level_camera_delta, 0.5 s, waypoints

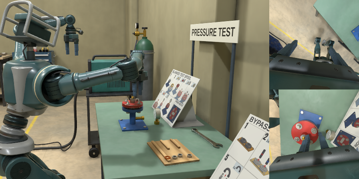R 17 321 1420, 0 100 1, 76 0 65, 30. L -405 121 1711, 0 100 0, 65 0 -76, 110. Base. Camera 499, 0 21 98, 100 0 0

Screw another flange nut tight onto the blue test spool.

R547502387500464499500 L500500500500500500500 B500500500
